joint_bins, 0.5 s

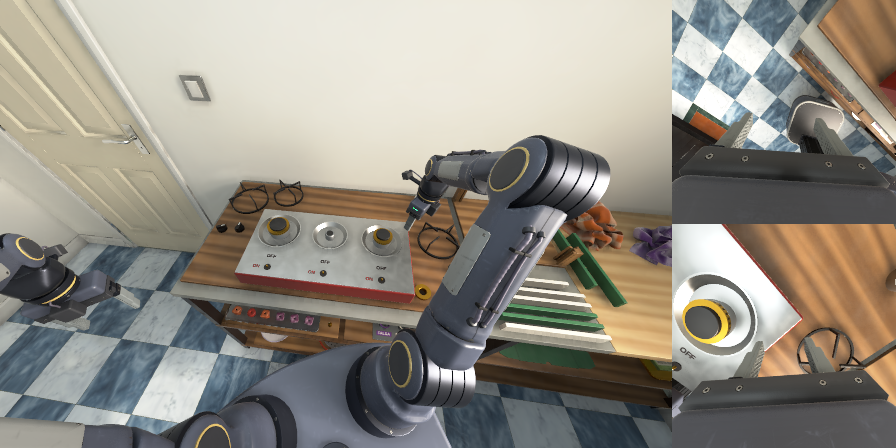R joints 19 22 -11 91 -10 54 -52, 447 -437 973, 9 5 -99, 46 -89 0, 58. L joints 2 11 -24 100 -15 62 -9, 384 409 1024, 0 0 -100, 18 -98 0, 88. Torso joints 534. Base. Head -18 49. Camera 46 -25 1545, 62 -21 -75, -32 -95 0

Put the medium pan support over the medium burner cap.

158 169 120 69 136 147 114 134 128 128 128 128 128 128 128 205 128 128 128 128 128 128
